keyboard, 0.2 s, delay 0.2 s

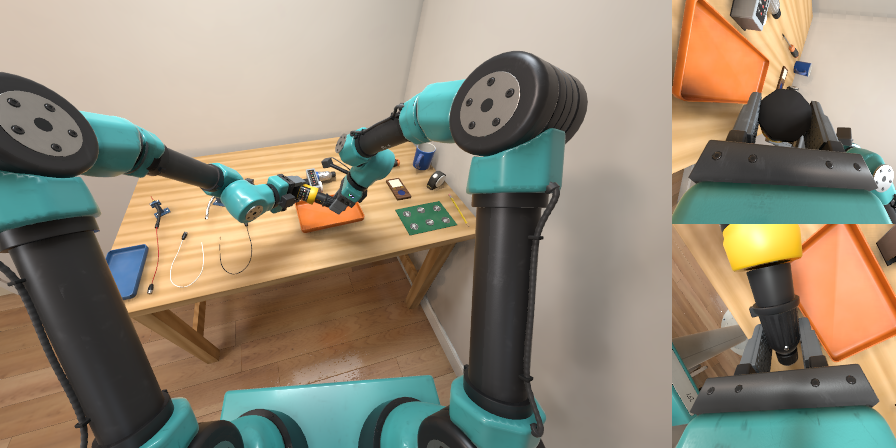R 4 555 562, -53 85 0, 15 10 98, 35. L -123 514 585, 54 41 73, 35 -90 24, 52. Camera 698, 0 76 65, 100 0 0

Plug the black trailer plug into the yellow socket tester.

R> a9 r3 w2 x35 L> x10
